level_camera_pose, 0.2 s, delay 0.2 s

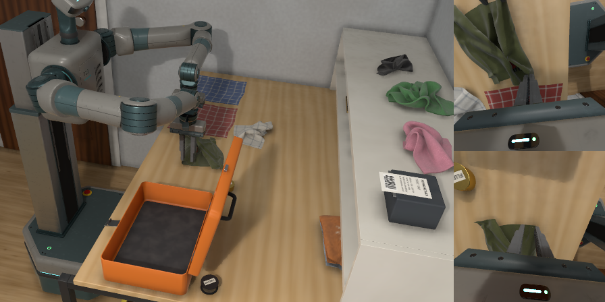R -89 1031 1423, 0 100 0, -98 0 18, 27. L -103 1017 1620, -1 100 0, -98 -1 18, 3. Base. Camera 1068, 4 57 82, 100 -6 0
R478758606500600500402500518027 L474754655499600500402499518003 B500500500

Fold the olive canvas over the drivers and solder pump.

R478759606500600500402500518027 L474754655499600500402499518006
